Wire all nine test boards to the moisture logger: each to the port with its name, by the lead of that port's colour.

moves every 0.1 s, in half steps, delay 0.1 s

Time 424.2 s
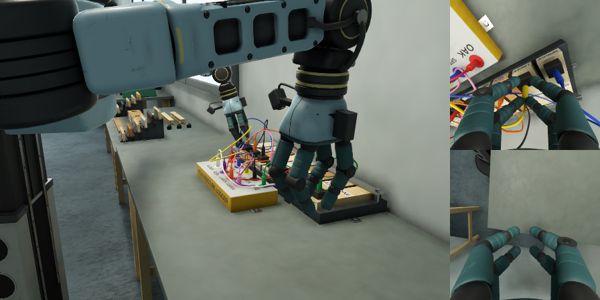C516 R523547367496600508586500550014t519485631i519515631m481515631r481485631e457502328 L510576576530595495518500598014t519515631i519485631m481492630r481508630e421500577

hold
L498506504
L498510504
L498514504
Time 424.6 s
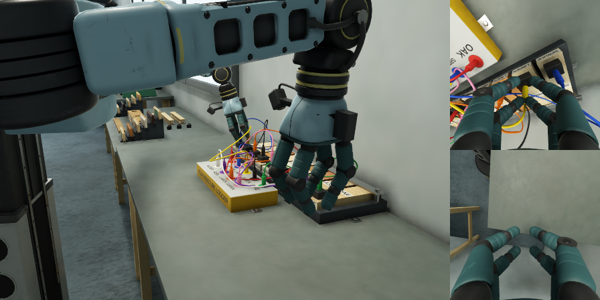C516 R523547367496600508586500550014t519485631i519515631m481515631r481485631e457502328 L510576576530595495518500598014t519515631i519485631m481493629r481506629e421500577

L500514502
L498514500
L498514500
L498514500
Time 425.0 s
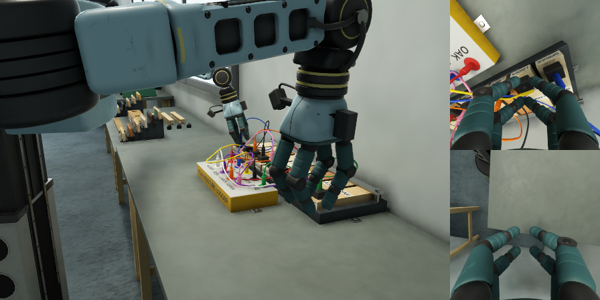C516 R523547367496600508586500550014t519485631i519515631m481515631r481485631e457502328 L510579577529595494518500598014t519515631i519485631m481494629r481506629e422501577

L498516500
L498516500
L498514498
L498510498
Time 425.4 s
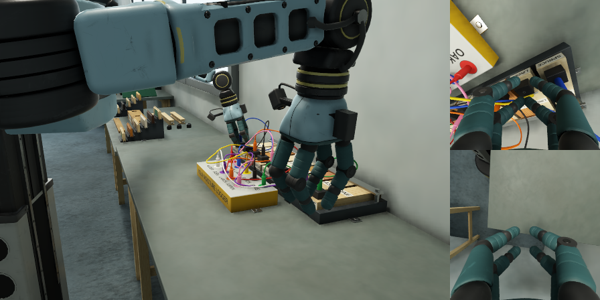C516 R523547367496600508586500550014t519485631i519515631m481515631r481485631e457502328 L510582577529595494518500598014t519515631i519485631m481494629r481506629e423501576

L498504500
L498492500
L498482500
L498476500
